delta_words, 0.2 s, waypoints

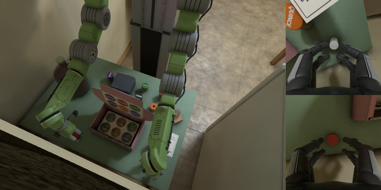R -349 870 236, 0 100 1, 86 0 -51, 48, tips 18 -32 147, 18 32 147, -18 32 147, -18 -32 147. L 52 887 76, 0 100 0, 60 0 -80, 21, tips 18 19 146, 18 -17 146, -18 -16 146, -18 17 146. Base. Camera 924, 1 88 47, 100 -2 0

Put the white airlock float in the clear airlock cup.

R right 0 open 1t500500500i500500500m500500500r500500500 L up 2 close 16t500498499i500503499m500502499r500498499 B500500500
